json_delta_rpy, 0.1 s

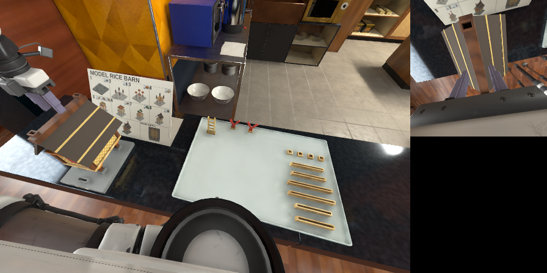R 547 525 318, 0 1 -100, -9 -100 -1, 44. Base. Head 8 52. Camera 244 10 650, 61 9 -79, 14 -99 0

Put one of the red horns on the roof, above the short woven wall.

{"arm": {"position": {"x": 2.4, "y": -3.7, "z": 5.5}, "rotation": {"roll": 0.0, "pitch": 0.0, "yaw": 0.5}}}
